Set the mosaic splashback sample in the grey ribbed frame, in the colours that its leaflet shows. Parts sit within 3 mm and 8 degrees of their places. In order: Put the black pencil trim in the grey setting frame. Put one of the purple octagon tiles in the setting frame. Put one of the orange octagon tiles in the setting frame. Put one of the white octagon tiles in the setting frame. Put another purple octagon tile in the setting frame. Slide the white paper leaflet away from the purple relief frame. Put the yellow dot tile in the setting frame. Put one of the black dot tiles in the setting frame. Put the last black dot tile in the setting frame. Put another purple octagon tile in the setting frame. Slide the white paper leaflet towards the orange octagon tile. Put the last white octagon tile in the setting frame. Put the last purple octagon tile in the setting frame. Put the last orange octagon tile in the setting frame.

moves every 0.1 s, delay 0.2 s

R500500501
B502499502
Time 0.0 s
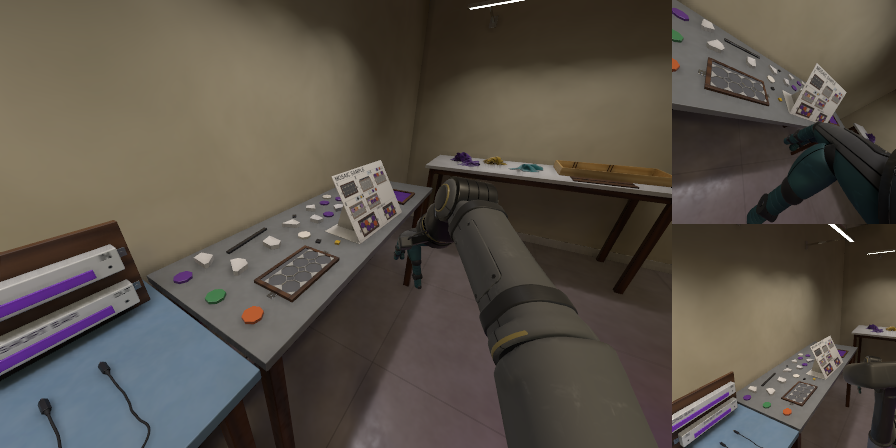C526 R533575354500600500484500599081t513490603i518589604m503590605e531553255 E491526

B505495506
B511490512
B517485518
B523480525
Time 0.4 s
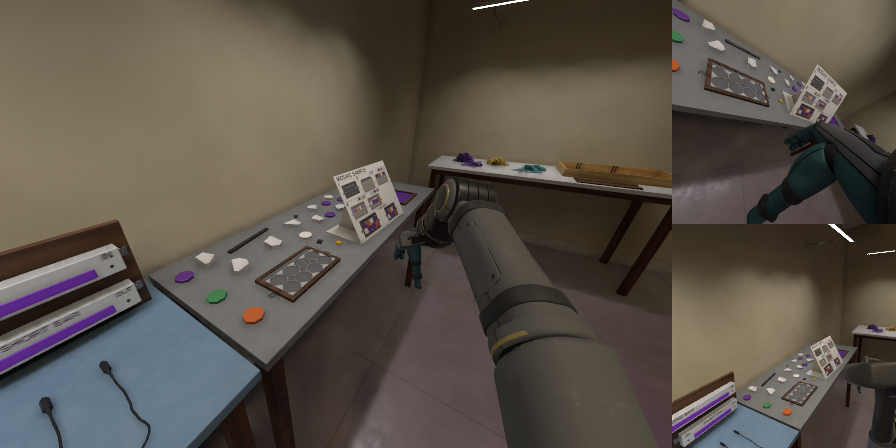C526 R539577357500600500484500599081t513490603i518589604m503590605e537555259 E491526

B528476531
B534472536
R501500501 B538468541
B543464546
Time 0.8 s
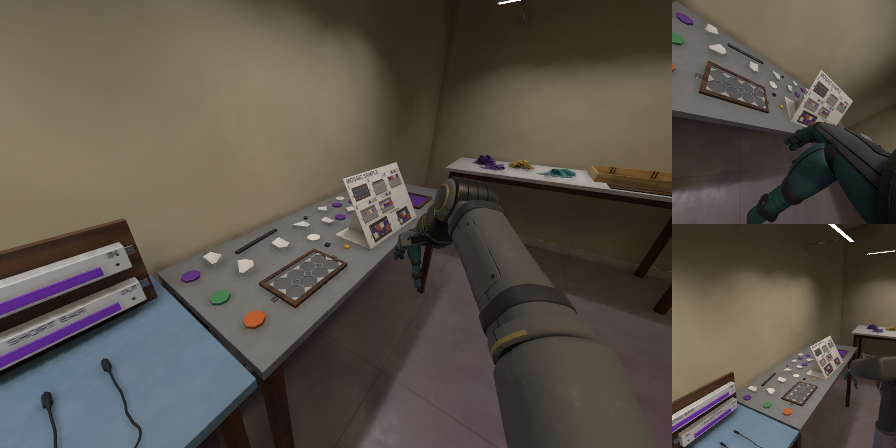C527 R537579357500600500482500598081t513490603i518589604m503590605e537557259 E491526

B546462550
B550459553
B553457556
B555456558
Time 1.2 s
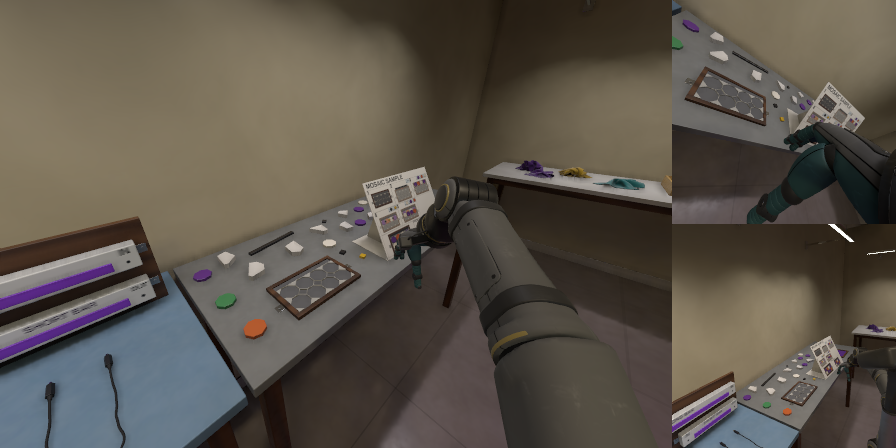C527 R535579362500600500482500598081t513490603i518589604m503590605e535557263 E491526

B556455560
B557454561
B558453561
B557454560
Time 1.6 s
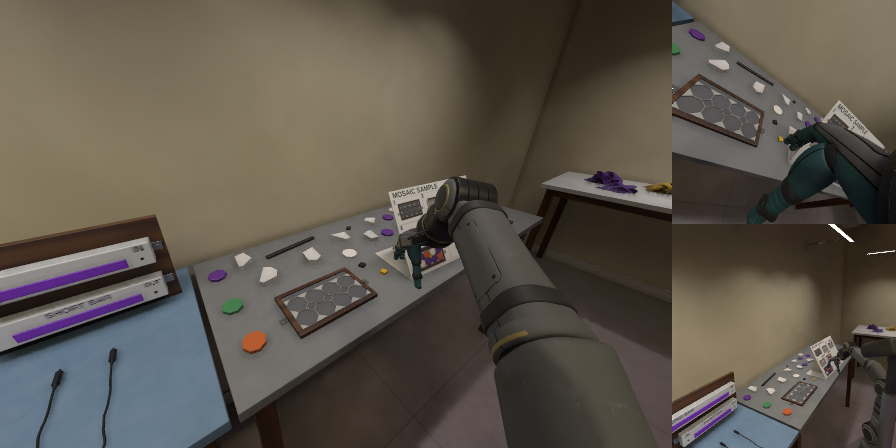C526 R541582363500600500480500598081t513490603i518589604m503590605e543560264 E491526

B556455560
B554456558
B552457555
B549460552
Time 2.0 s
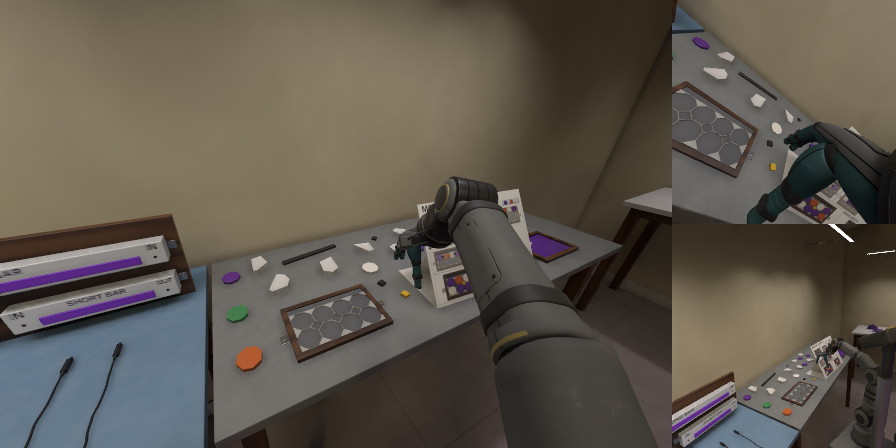C527 R538577358500600500480500598081t513490603i518589604m503590605e539555259 E491526

B546463549
B541466544
B537469539
B532473535
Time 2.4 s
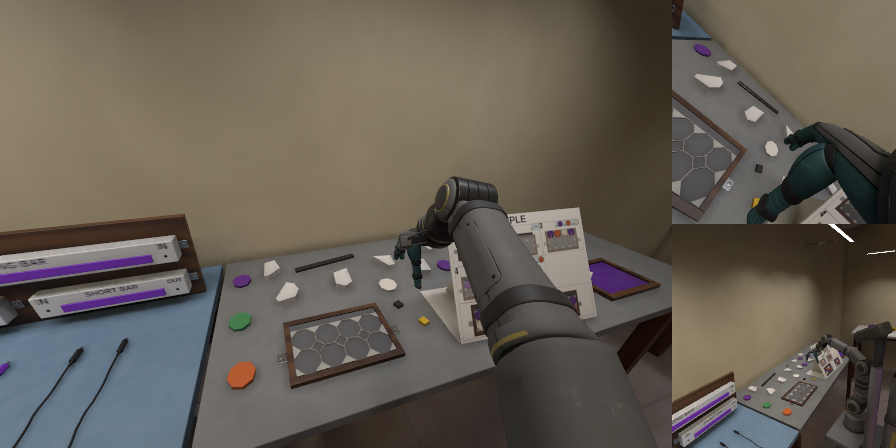C527 R539579357500600500482500598081t513490603i518589604m503590605e539556258 E491526

B527477529
B521482523
B515487517
B509492511
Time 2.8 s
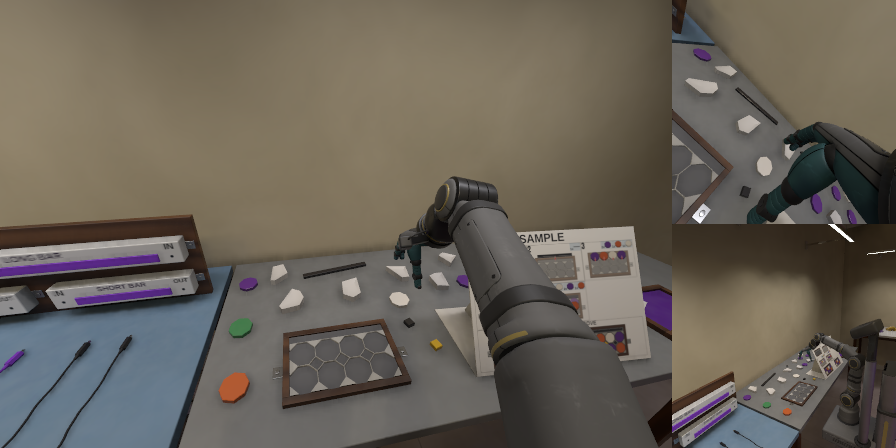C526 R534582361500600500482500598081t513490603i518589604m503590605e533559262 E491526

hold
hold
hold
E499508
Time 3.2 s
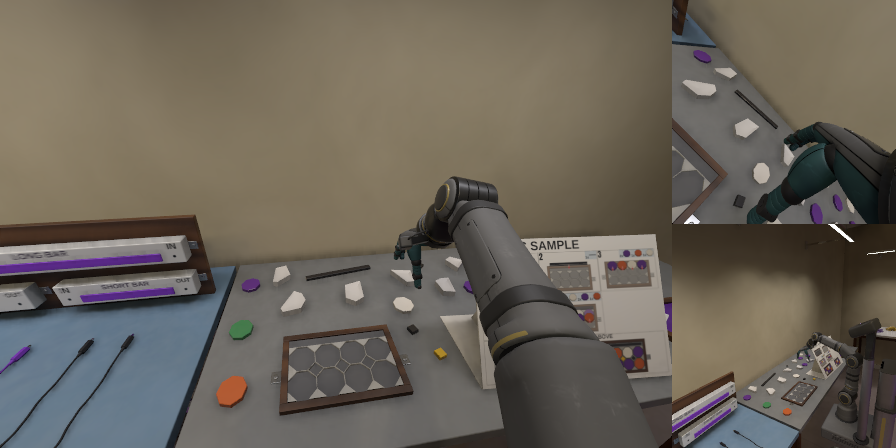C526 R537578355500600500484500599081t513490603i518589604m503590605e535556256 E491526

E495530
E490556
E488570
E489562
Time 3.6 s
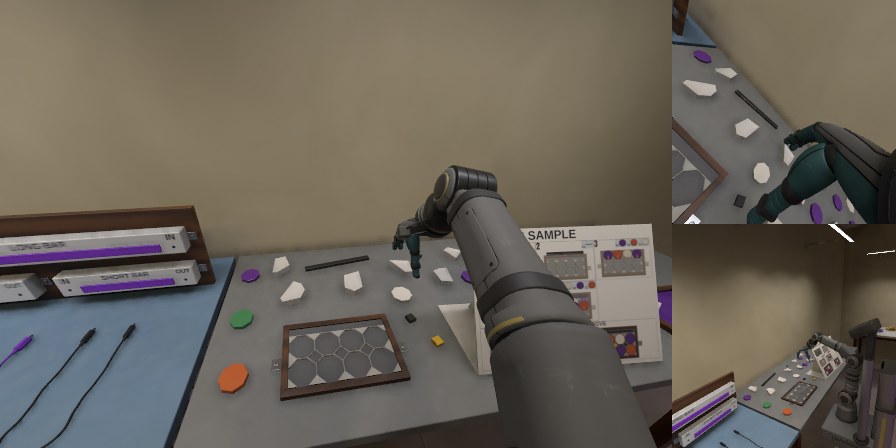C528 R537577356500600500484500599081t513490603i518589604m503590605e535555257 E490531

hold
hold
hold
hold
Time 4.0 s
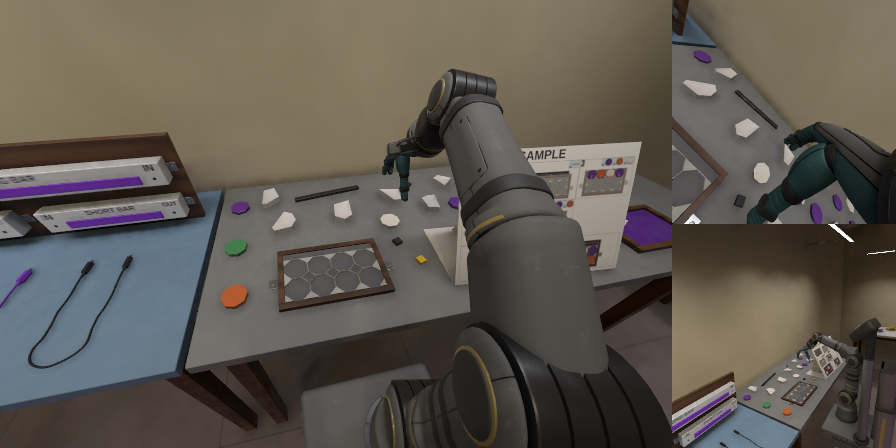C543 R531571358500600500479500598081t513490603i518589604m503590605e533549259 E488544

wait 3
R496503508t500505501i500495501m500495500
R490508518500499500500t500510501i500490501m500489500
R480515533500498500500t500511501i500488501m500488500
R472520545501497500500t500513500i500488500m500488500
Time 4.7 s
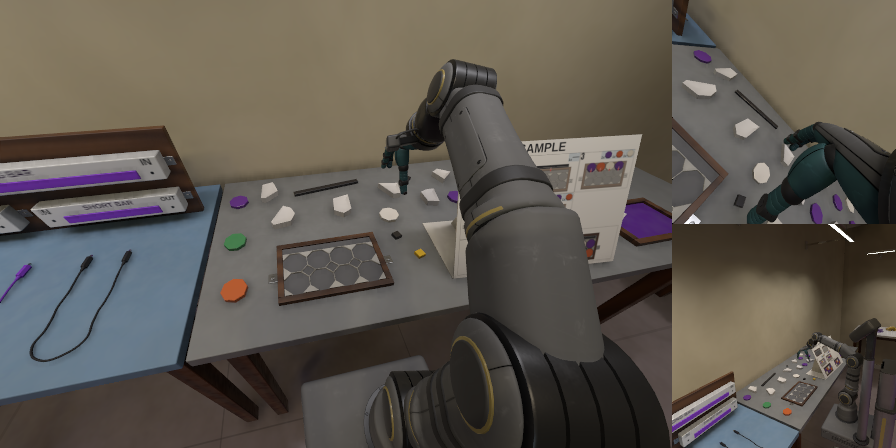C544 R528574364500600500479500598081t513492604i518586605m503587605e531551265 E488544

R467524554501497500500t500512500i500489500m500488500
R464527559501497501500t500511500i500489500m500488500
R462528561501497501500t500512500i500489500m500488500
R461529562501497501500t500505500i500498500m500499500
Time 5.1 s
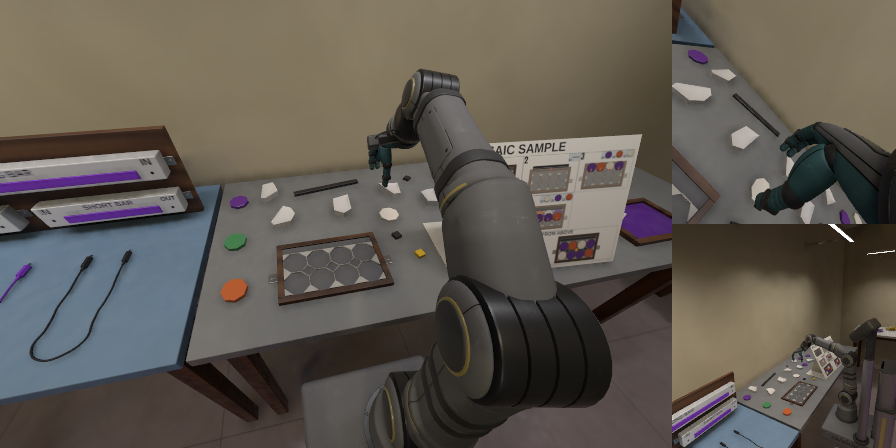C544 R519580377501600500476500597052t513507605i518571606m503572605e529551279 E488544

R461529562502496501500t501514498i500493499m500497499
R461529562t500501500i500497500m500497500
R462531562502496501500t500504499i500495499m500496499
R463534560502496500500t501512497i500489498m500493499
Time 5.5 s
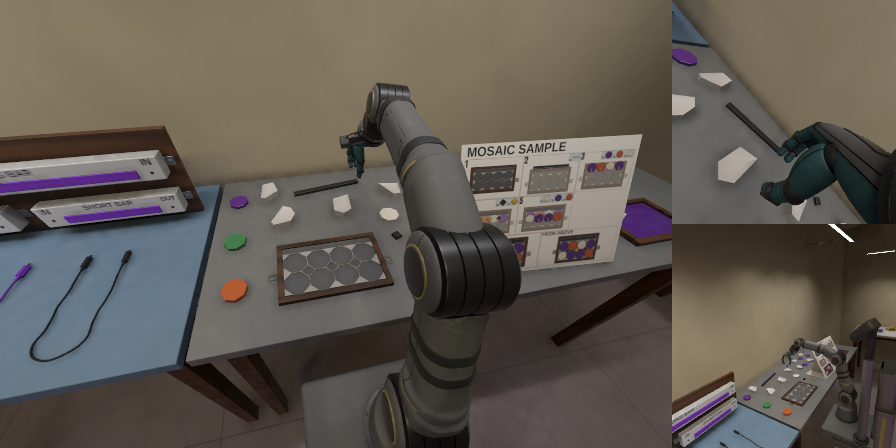C544 R507588396500600501473499596033t513518604i518563605m503565605e526557298 E488544

R465540557t500501500i500499500m500499500
R467544553502497500500t500496501i500503501
R474547543502497501500t499492502
R480546532502497501500
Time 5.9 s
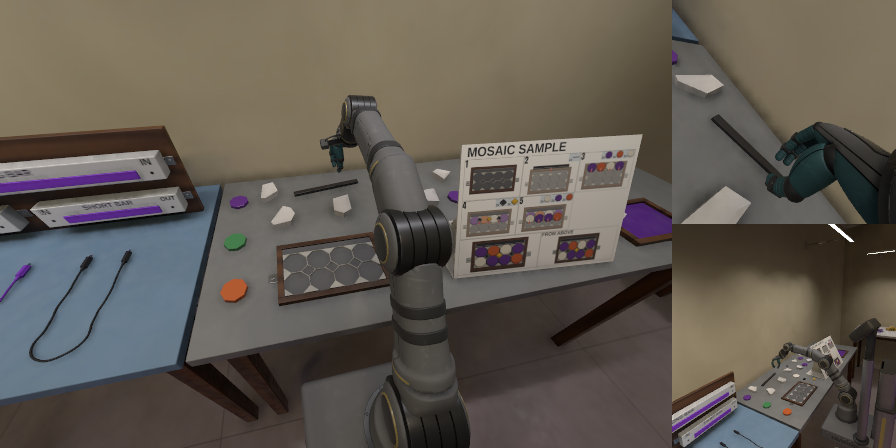C544 R496599415500600501469499595022t513524603i518556605m503560605e521571317 E488544

R489539520
R494529511
R497519505501499500500
R499512502
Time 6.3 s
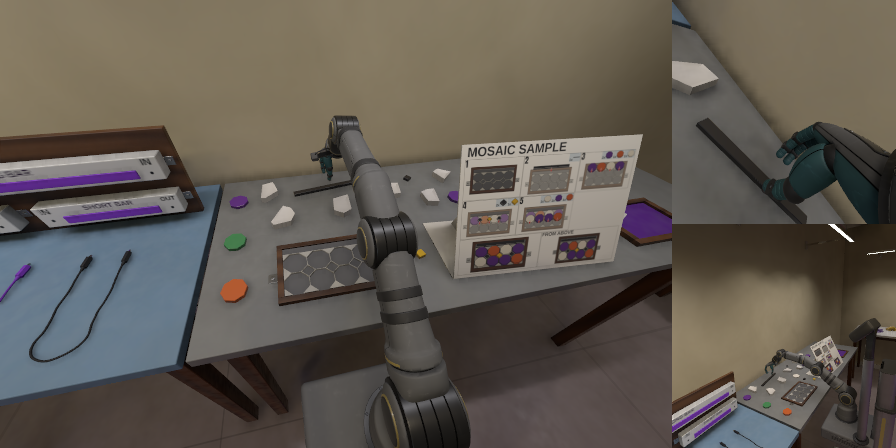C544 R490613424499600503467497594031t513517605i518561606m503561605e518581324 E488544

hold
hold
hold
hold
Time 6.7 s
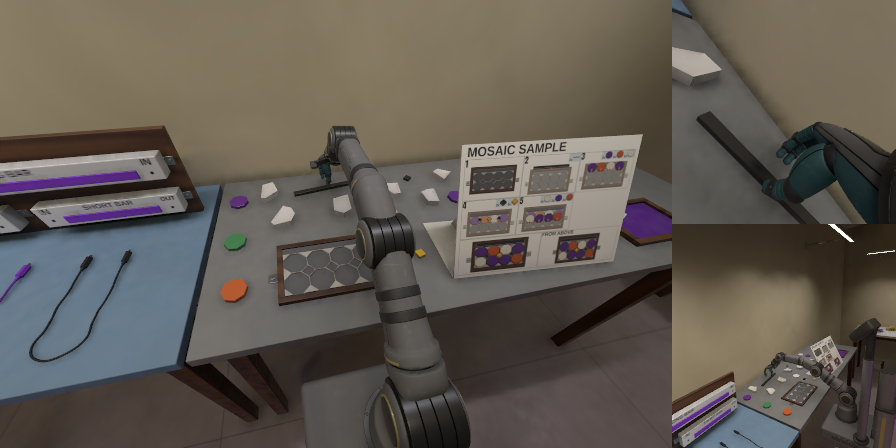C544 R489617425499600503466497594032t513517605i518561606m503561605e518581324 E488544

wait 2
R501501500
R501503500499500500500
R501505500
R501507500498500500500
R502507499498500500500
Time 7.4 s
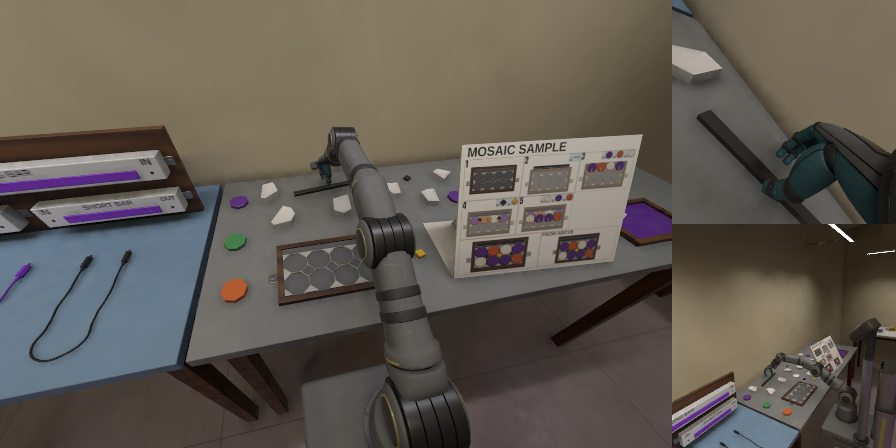C544 R489618425499600503466497594032t513517605i518561606m503561605e518581325 E488544

R502507499498500499500
R502507499
R501508500
R500508500
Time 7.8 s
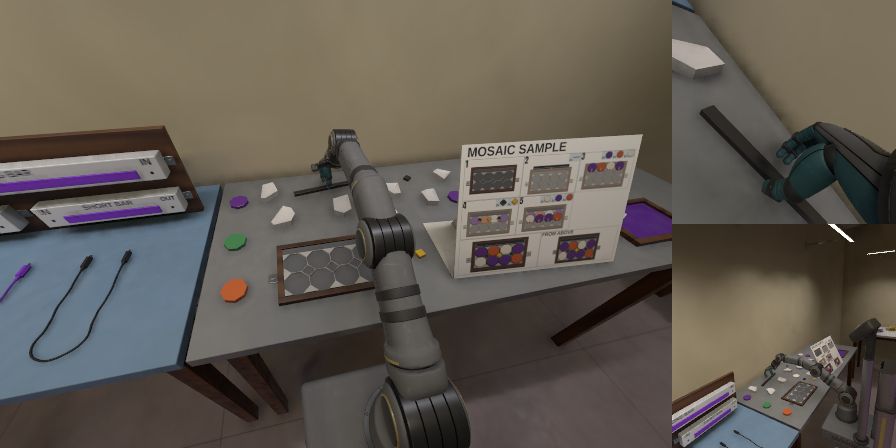C544 R490620425500600501466499594032t513517605i518561606m503561605e518582325 E488544

R500508500499500500500
R500508500
R501508500
R501508500t500502500i500498500
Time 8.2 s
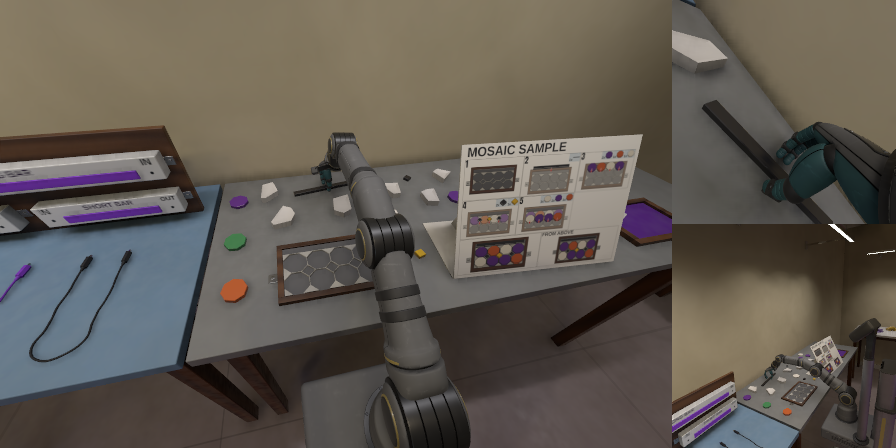C544 R489623425500600500466500594032t513517605i518561606m503561605e518582325 E488544

Rt500506500i500494500m500496500
R500499500
Rt500506500i500493500m500496501
R500500501t500507499i500493499m500496500
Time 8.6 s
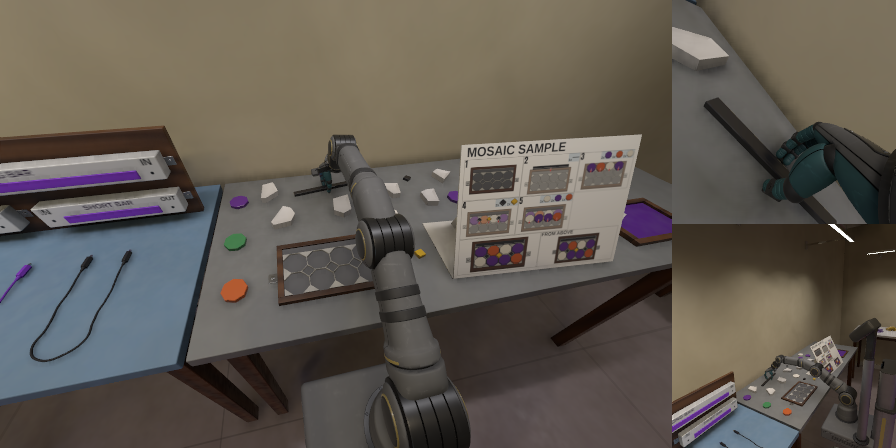C544 R490624425500600500466500594027t513519605i518559606m503559605e518582325 E488544

Rt500505500i500493500m500495500
Rt500504500i500493500m500494500
Rt500504500i500500499m500495500
Rt500500499i500501499m500495500
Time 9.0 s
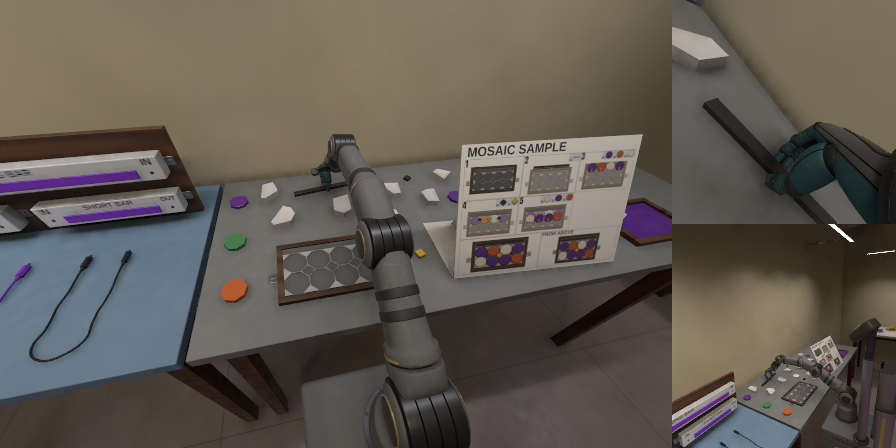C544 R489623425500600500466500594015t513525605i518552606m504554605e518583325 E488544

Rt500502499i500497499m500499499
Rt500507498i500492499m500498499
Rt501513497i499489498m500497498
Rt501516495i499489496m500495498
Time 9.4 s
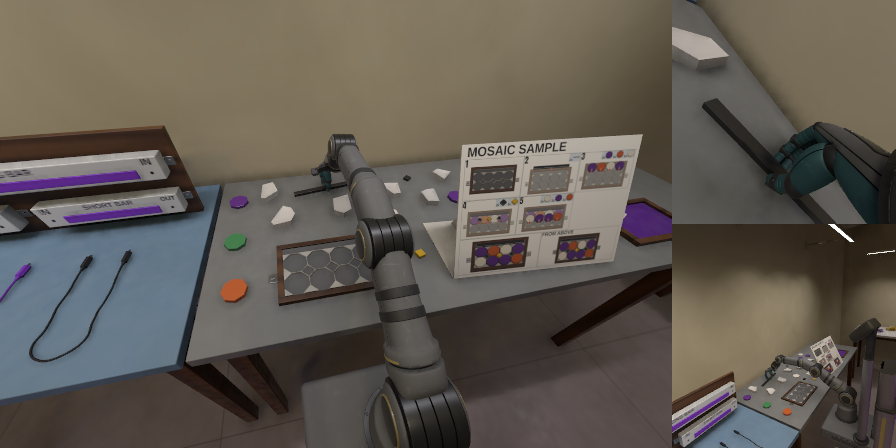C544 R489623425500600500466500594014t513525604i518551606m503552605e518583325 E488544

Ri499489496
hold
Rt502514496
hold
hold
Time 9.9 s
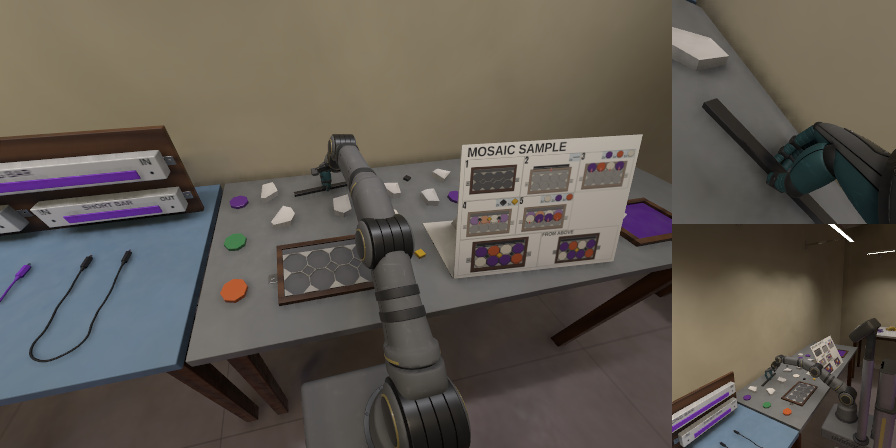C544 R489623425500600500466500594012t513527604i518550606m503551605e518583325 E488544

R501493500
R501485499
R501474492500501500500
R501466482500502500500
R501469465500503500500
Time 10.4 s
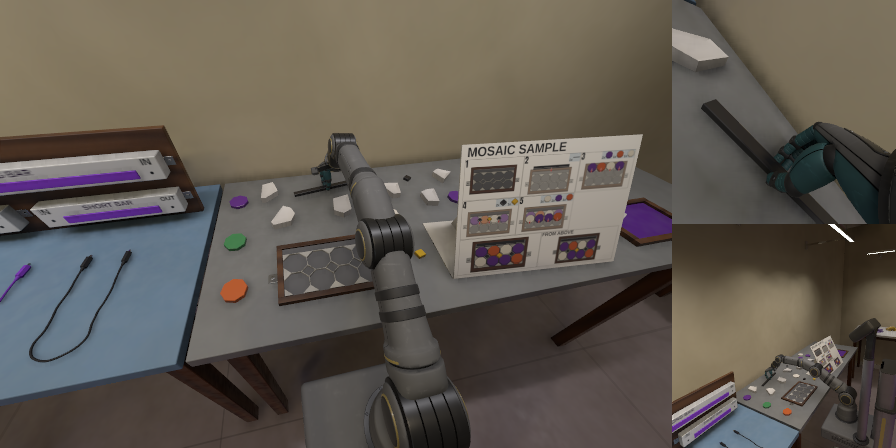C544 R490621425500600500466500594012t513526605i518550606m503551605e518582325 E488544

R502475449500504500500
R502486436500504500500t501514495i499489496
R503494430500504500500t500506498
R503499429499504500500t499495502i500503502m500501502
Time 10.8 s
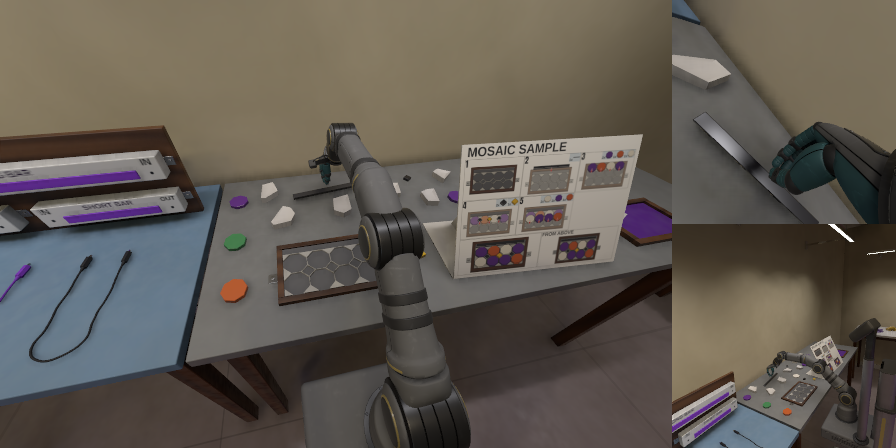C544 R490612414500600500469500595000t514535602i517544603m503547604e520566311 E488544

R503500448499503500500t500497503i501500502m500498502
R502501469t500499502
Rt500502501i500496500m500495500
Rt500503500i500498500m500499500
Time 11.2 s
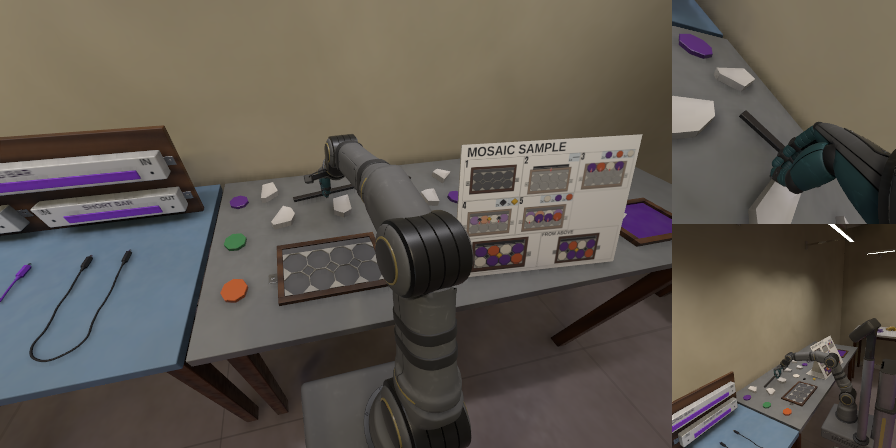C544 R490611395500600501473499596001t513533604i518545605m503547605e522556295 E488544

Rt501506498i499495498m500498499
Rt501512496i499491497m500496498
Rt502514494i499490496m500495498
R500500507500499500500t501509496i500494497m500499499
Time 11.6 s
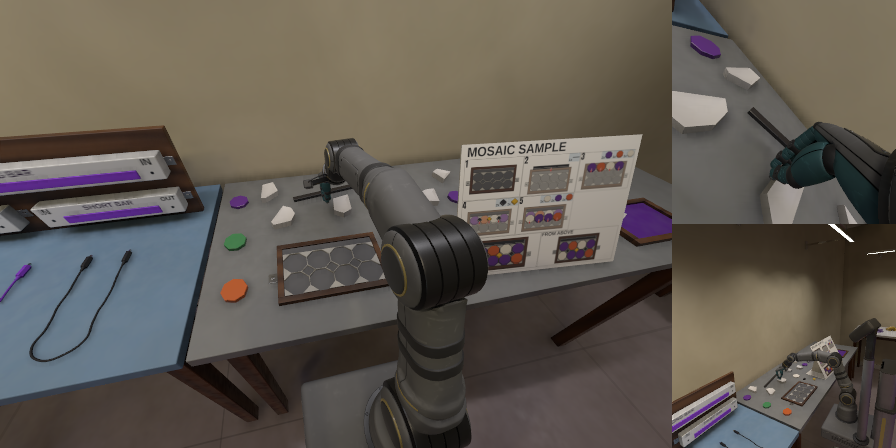C544 R491612393500600500473500596000t513535604i517543605m503544605e523556294 E488544

R500500517500498500500t501495500i501507501m500508501
R500500534500497500500t501482501i501516501m499518501
R499500550500495500500t500480501i501518500m500516501
R500503557500494500500i500514499m500513500
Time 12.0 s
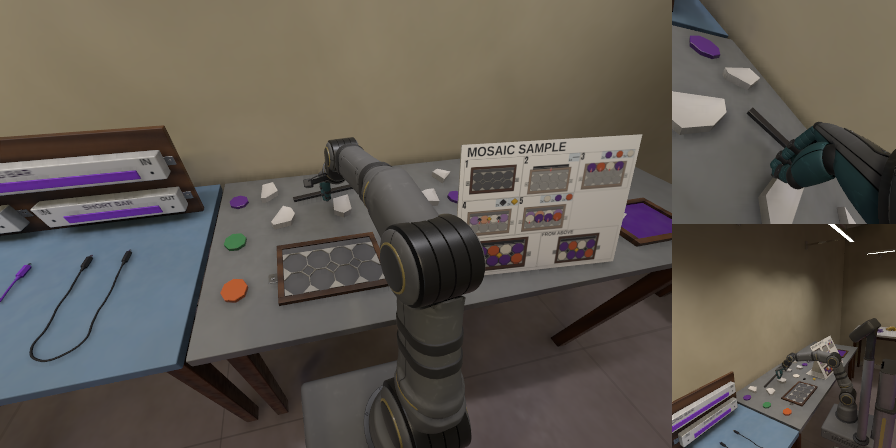C544 R490612396500600500472500596000t512535603i518545606m503546605e522557298 E488544

R499506555500494500500t500493500i499507499m501506500
R500510543501495500500
R500512529501496501500
R501511517
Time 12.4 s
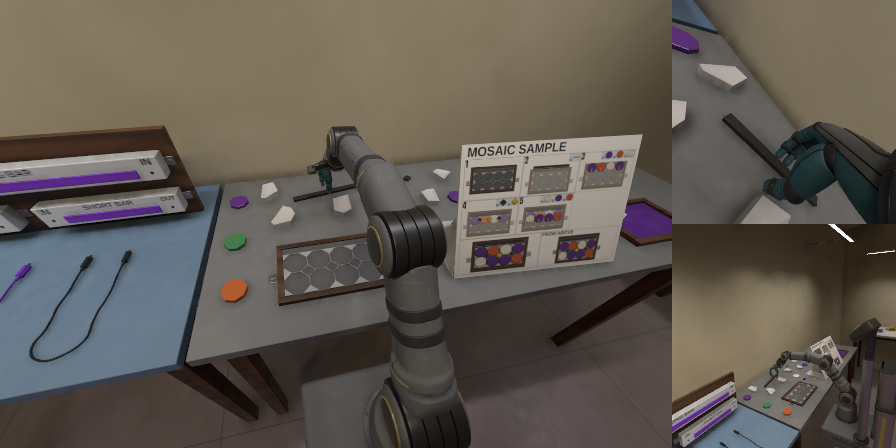C544 R490612412500600499466501594031t512518604i518561605m503561605e520569314 E488544

R500508509
R500505504
hold
hold
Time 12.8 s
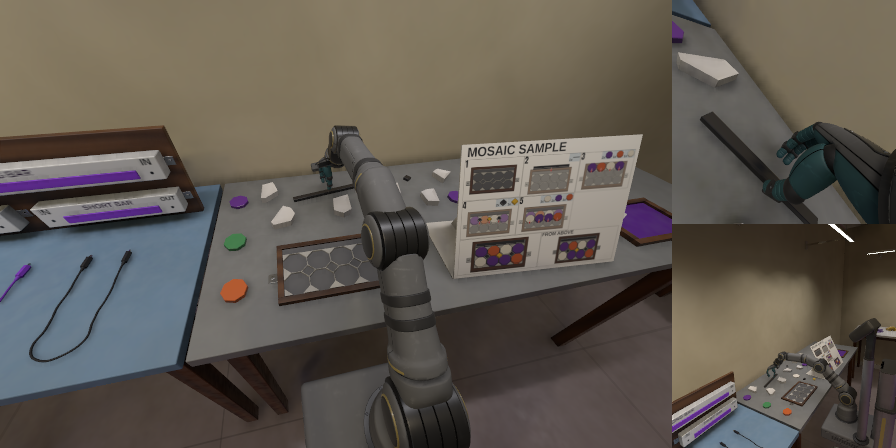C544 R490616418500600500464500593032t512517604i518561605m504562605e520573318 E488544

hold
R501505501
R501511502
R501517502
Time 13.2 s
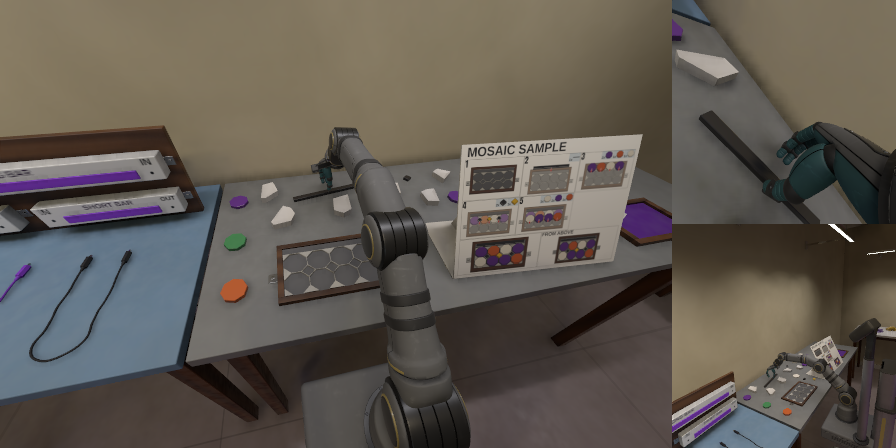C544 R490616418500600500464500593032t512517604i518561605m504562605e520573318 E488544

R501517502t500504500i500498500m500497500
R501514501t500506500i500495500m500495500
R501510501
R501506500t500505500i500495500m500495500
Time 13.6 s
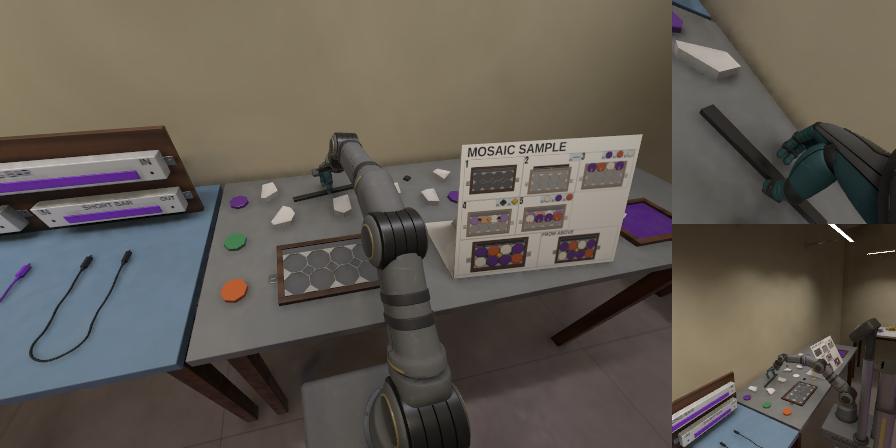C544 R490621419500600500464500593029t512519604i518560605m504560605e520574319 E488544

Rt500504500i500495500m500495500
Rt500504500i500495500m500495500
Rt500504500i500495500m500495500
Rt500504500i500495500m500495500
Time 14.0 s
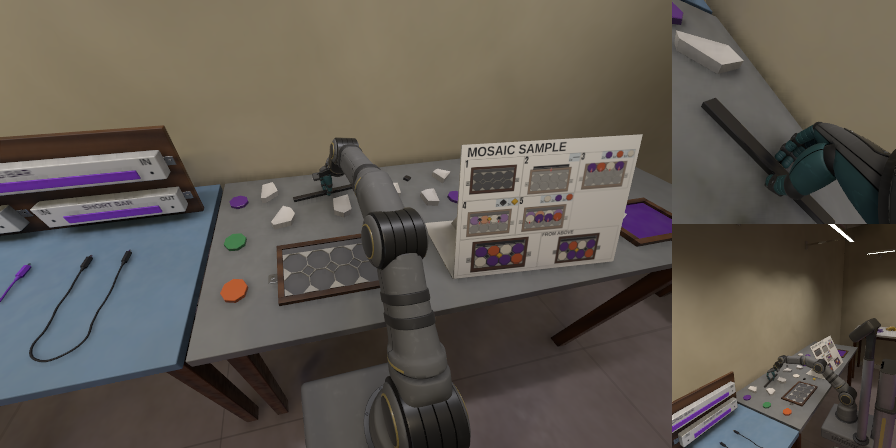C544 R490623419500600500464500593017t513525604i518554605m504554605e520574319 E488544

Rt500503499i500498499m500499499
Rt501508497i500496498m500499498
R500500500t501512496i500494497m500497498
Rt501512496
Ri499493498
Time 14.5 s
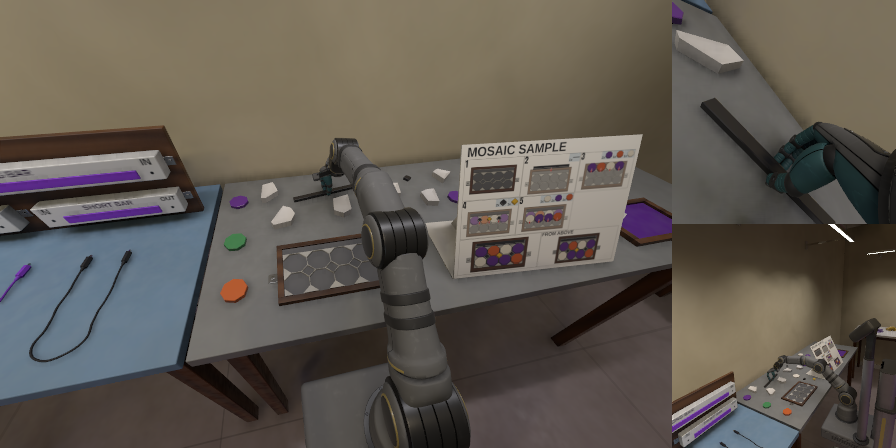C544 R490623419500600500464500593013t513527604i518552605m504552605e520574319 E488544

hold
hold
R501499500i500493498
R501498500
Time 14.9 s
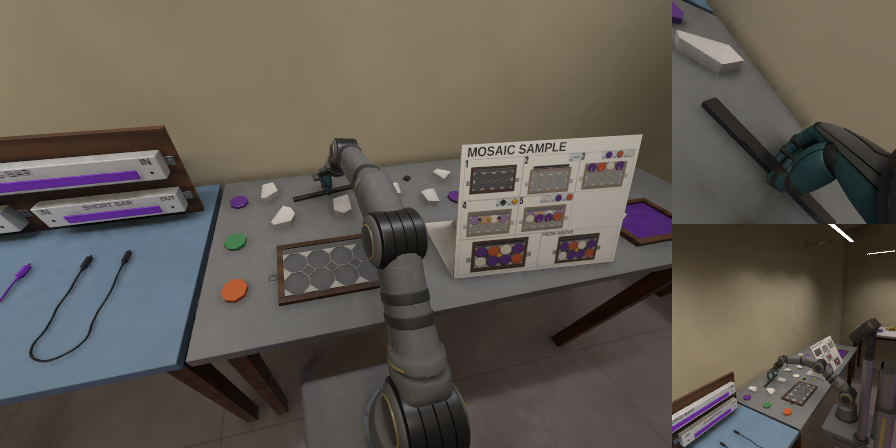C544 R490623419500600500464500593012t513527604i517552605m504552605e520574319 E488544

hold
hold
hold
hold
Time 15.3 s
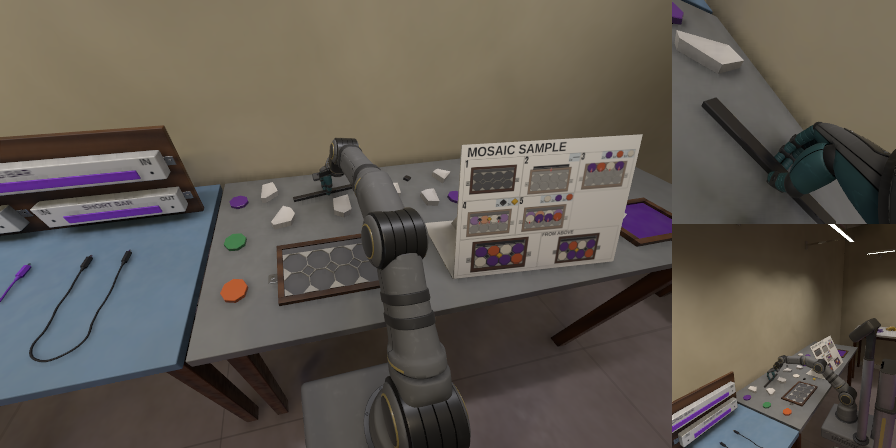C544 R490623419500600500464500593012t513528604i518552605m504552605e520574319 E488544

R501492500
R501484498
R501473490500501500500
R501467478500502500500
R501470460500504500500
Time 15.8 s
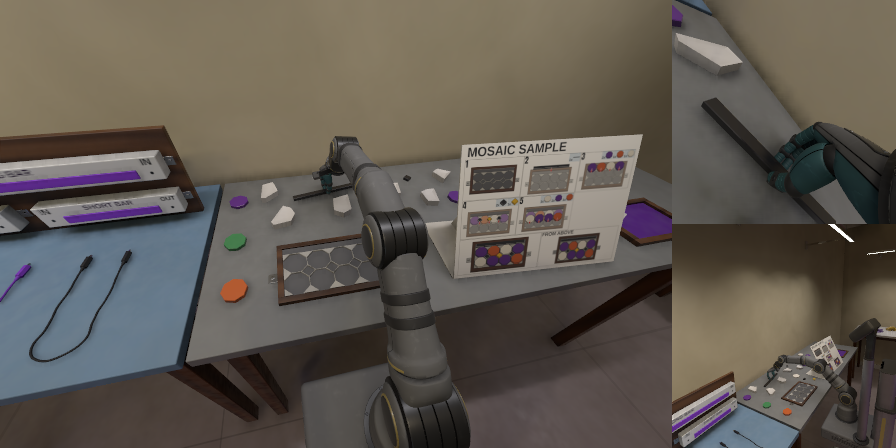C544 R490621418500600500464500593012t513528604i518552605m504552605e520573318 E488544

R502478443500505500500
R502488432500506500500
R503494427500506499500
R503499426499505500500
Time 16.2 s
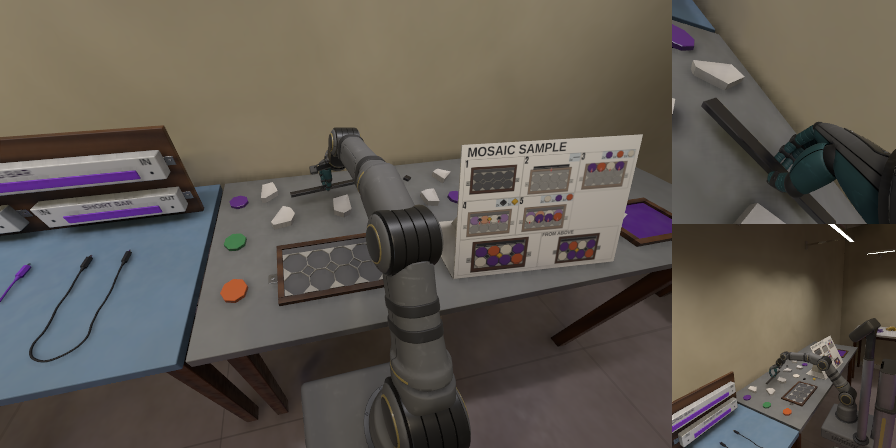C544 R490612406500600500468499595012t513528604i518552605m504552605e522560303 E488544

R503500425499505500500
R504502426499505500500
R503503428499506499500
R503504437499505499500
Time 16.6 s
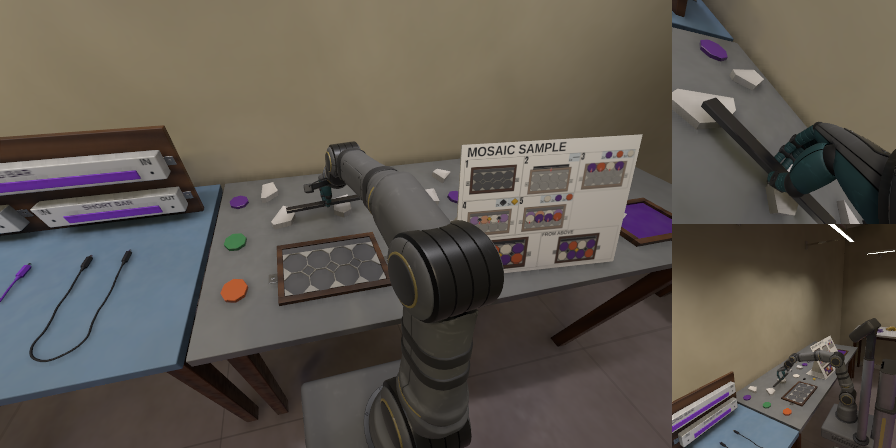C544 R491611383500600501473499596012t513528604i518552605m504552605e526552282 E488544

R502505447499504499500
R501506462499503500500
R501506474
R501506485
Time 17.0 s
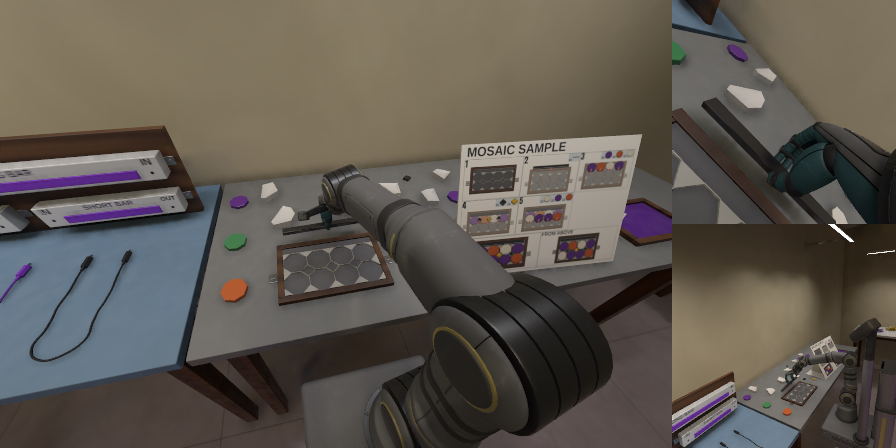C544 R492612364500600501478499598012t513528604i518552605m504552605e531551267 E488544

R501505492499501500500
hold
hold
hold
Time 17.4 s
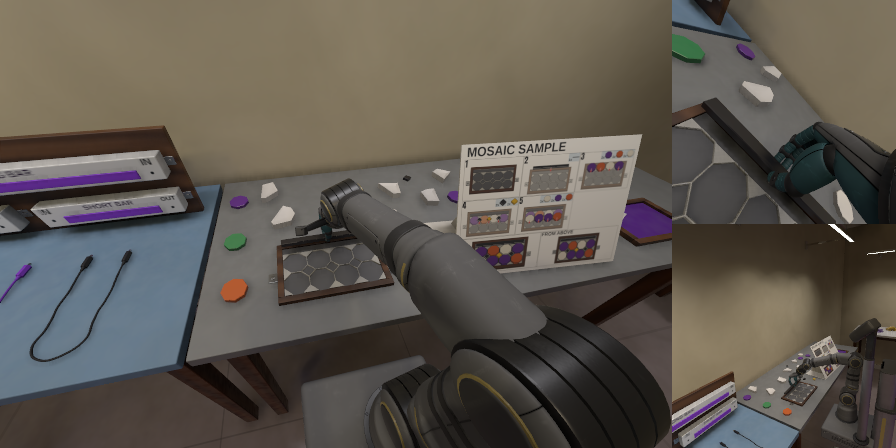C544 R492614359500600500480500598012t513528604i518552605m504552605e532551264 E488544

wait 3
R500500501
hold
hold
R501505501
R502510501t501510497m500495498
R502514500
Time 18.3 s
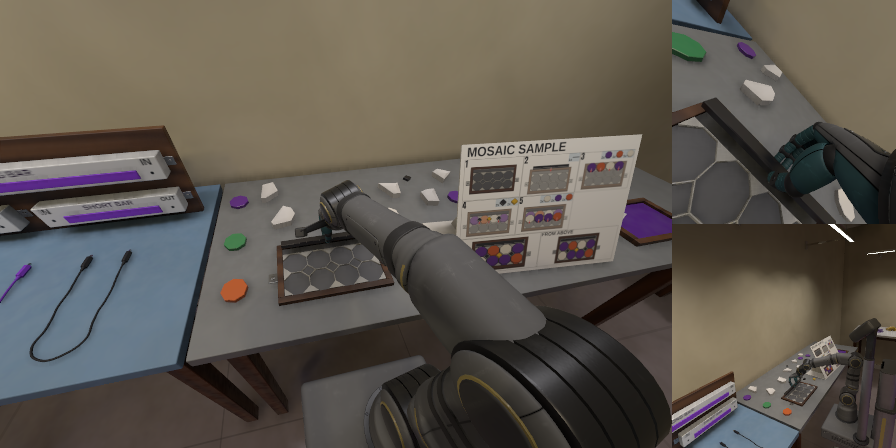C544 R492615358500600500480500598012t513528604i518552605m504552605e532551264 E488544

R501514500
R501511500
R500508501t501507498i500494498m500497499
R500505501t500502499i500498499m500499499
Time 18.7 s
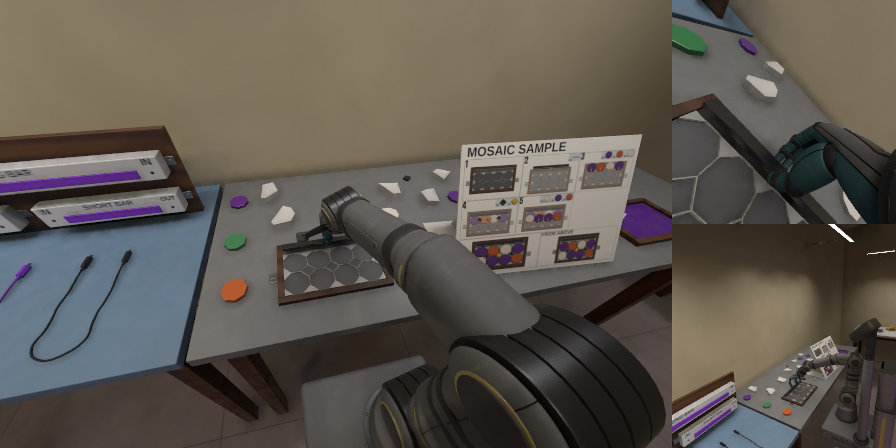C544 R492619358500600500480500598012t513527604i518552605m503552605e531551265 E488544

Rt500499500i500501500m500501500
Rt500499500i500502500m500502500
R501500501t500499500i500502500m500502500
Rt500498500i500503500m500503500
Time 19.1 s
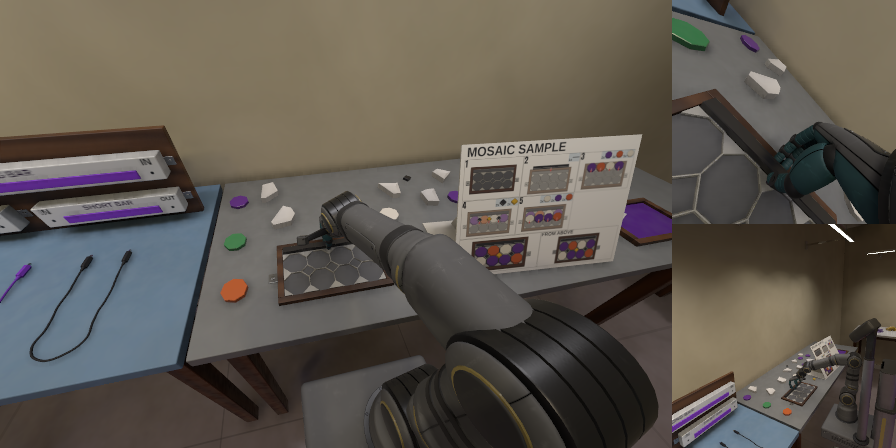C544 R492620358500600500480500598014t513526604i518553605m503553605e531551265 E488544

Rt500497500
hold
hold
hold
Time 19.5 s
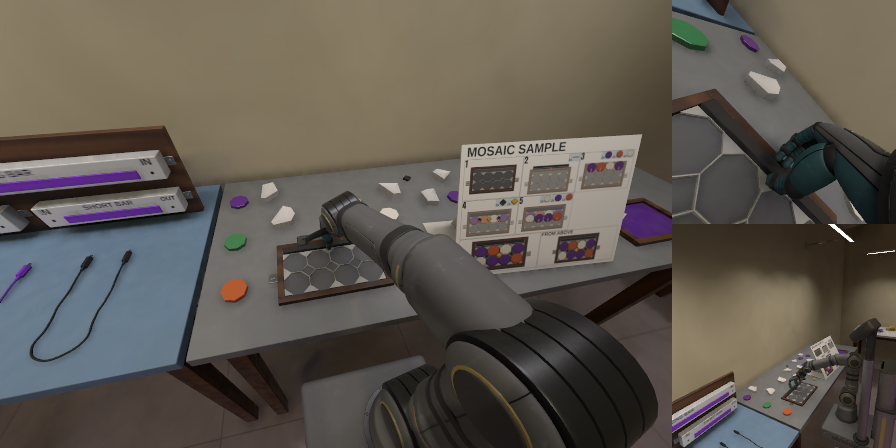C544 R492620359500600500480500598020t513523604i518556605m503556605e531551265 E488544

R500499501
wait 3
R500492500t500497500i500503500m500503500
R499485502t500491500i500509500m500509500
R490478508499503503500t500485500i500514500m500514500
R478476516499505507500t500482500i500517500m500516500
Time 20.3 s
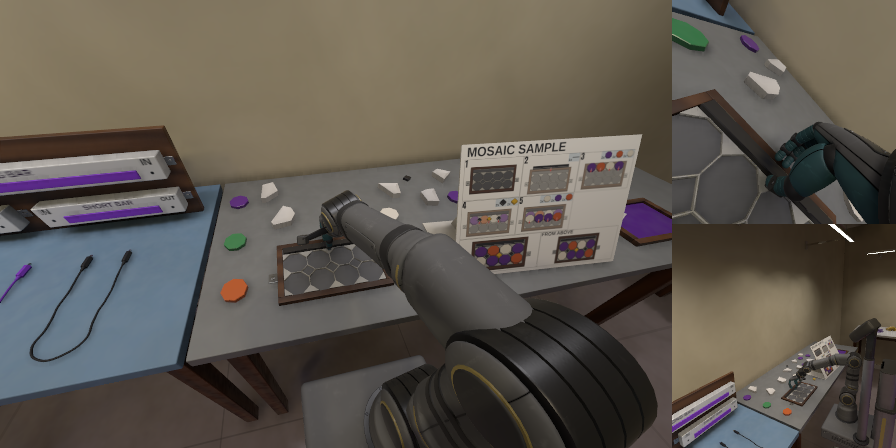C544 R492619359500600500480500598023t512522604i518557605m503558605e531551265 E488544

R463481525498508510500t500485500i500514500m500514500
R452488533498510512500
R445494538499511514500
R441498540499512515500
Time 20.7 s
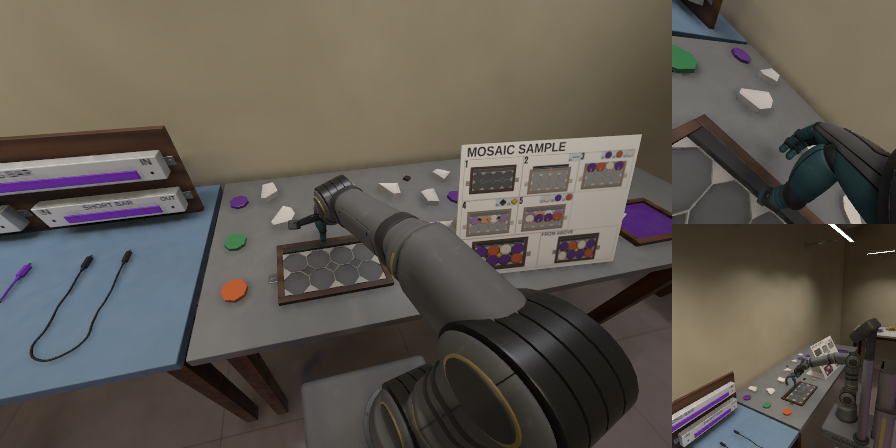C544 R485613364493600499486500599059t512504604i518575605m503575605e528551272 E488544

R440500540500512515500
R440500540500512515500
R439501540501512515500
R440501540501512515500
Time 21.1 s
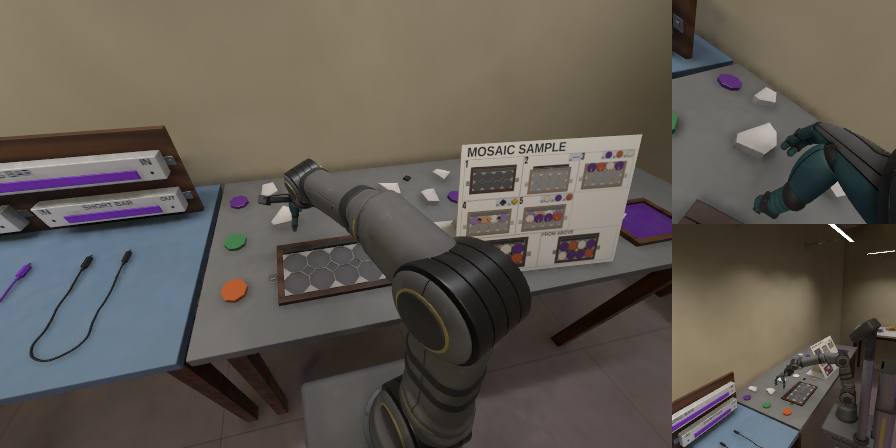C544 R466611376478598499498501600064t512501604i518577605m503578605e521554287 E488544

R440501540502512515500
R440502540503512515500
R440503539503512515500
R442505538504511515500
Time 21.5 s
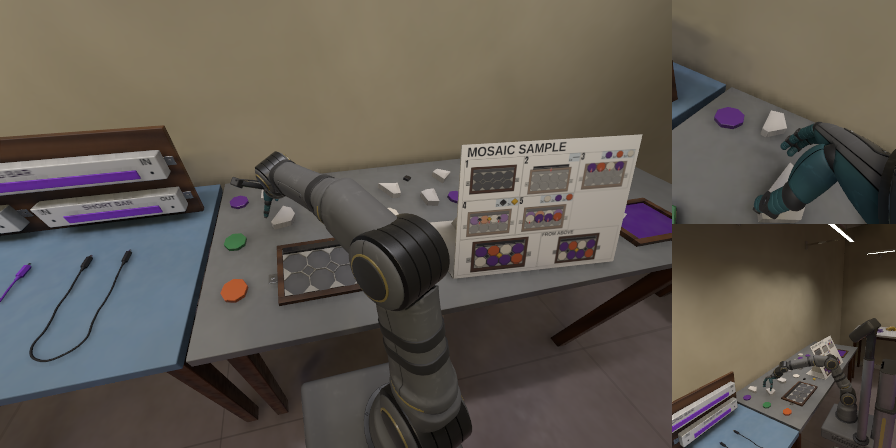C544 R447612388464593503511501599064t512501604i518577605m503578605e510562301 E488544

R449507533504510513500
R458509527503509511500
R470510519503507508500
R480509513502505506500
